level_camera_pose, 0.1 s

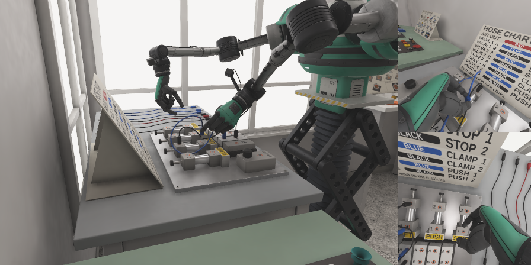R -84 238 1020, 72 67 -17, -66 74 10, 14, tips 15 26 124, 15 67 126, 6 44 75, -10 40 66, -21 39 60. L 18 268 860, -72 67 16, 22 1 98, 2, tips 15 -35 125, 16 -58 126, 6 -45 63, -10 -43 57, -22 -42 51. Base. Camera 365, 0 31 95, 100 0 0
R479560505572567483434574510014t500500500i500500500m500500500r500500500l500500500 L505567465428567516522501598002t500500500i500500500m500500500r500500500l500500500 B500500500

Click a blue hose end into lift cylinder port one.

R479560505572567483434574510015r500499499l501500499 L505567464427567512522507597000t501490497i502512496
